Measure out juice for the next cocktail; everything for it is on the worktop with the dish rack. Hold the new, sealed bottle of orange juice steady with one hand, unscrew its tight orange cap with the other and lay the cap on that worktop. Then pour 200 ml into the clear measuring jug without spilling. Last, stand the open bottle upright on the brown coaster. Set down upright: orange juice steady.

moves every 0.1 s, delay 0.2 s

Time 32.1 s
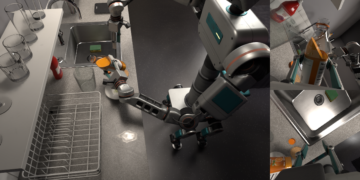C553 R469710508495600498531503595060e530639570 L459703454454500589557424530070e568717370

L494498501503501494500
hold
hold
L500498499500499499500
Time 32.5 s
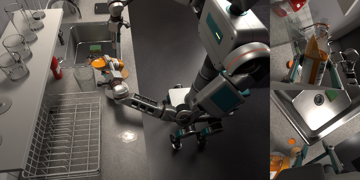C553 R469710508495600498531503595060e530639570 L454704454457500590546414522071e563714373

hold
hold
L501498500501500499500
L501498500502500497500
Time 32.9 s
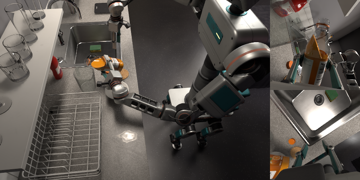C553 R469710508495600498531503595060e530639570 L454704454456500590545414522071e563714373

L502497501503500494500
L503497501505500490500
L504496502507500486500
L505496502507500485500
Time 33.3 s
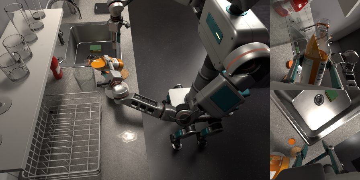C553 R469710508495600498531503595060e530639570 L454704454456500590543412521071e564714372

L504495502507500486500
L504495502505500489500
L502496501504500492500
hold
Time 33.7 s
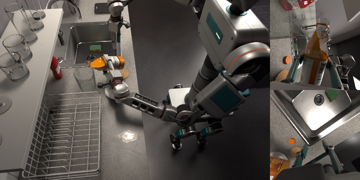C553 R469710508495600498531503595060e530639570 L455703454456500590532406515071e564714371

L501497500502501496500
L501496500502501496500
L501496500502500496500
L501496500502500496500
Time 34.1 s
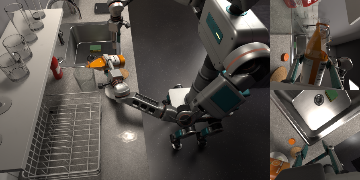C553 R469710508495600498531503595060e530639570 L456702455456500590524403511071e564714371

L501496500
L501496501502500497500
L501496501502500497500
L501497501502500496500
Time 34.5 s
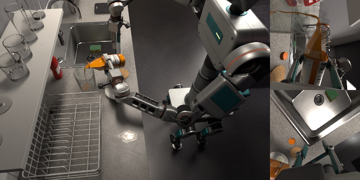C553 R469710508495600498531503595060e530639570 L456702455456500590520402510071e564714371

L501497500
L500497500501500496500
L500496500501500497500
L500496500501500497500
